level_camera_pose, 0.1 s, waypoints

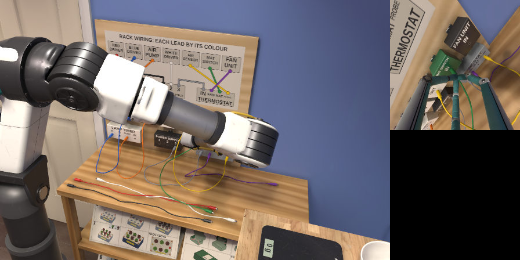R 80 675 1156, 17 62 76, -13 78 -61, 3, tips 0 3 198, 1 10 201, -7 7 201. Base. Camera 1629, 2 50 87, 100 -4 0
R520669539517562576487578439003t500500500i500500500m500500500 B500500500

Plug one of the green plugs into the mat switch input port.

R521668541517561577487579440047t500519491i468473480m534477481
